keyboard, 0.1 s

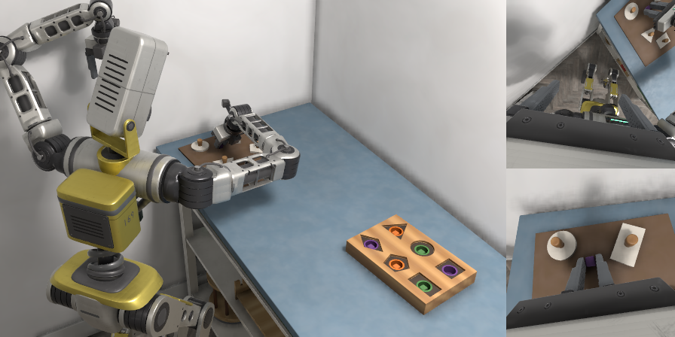R -128 1185 1829, -36 81 46, 79 0 61, 21. L -421 837 1648, 0 100 0, 92 0 -39, 110. Base. Camera 1214, -1 58 82, 100 1 0

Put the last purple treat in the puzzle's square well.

R> x6
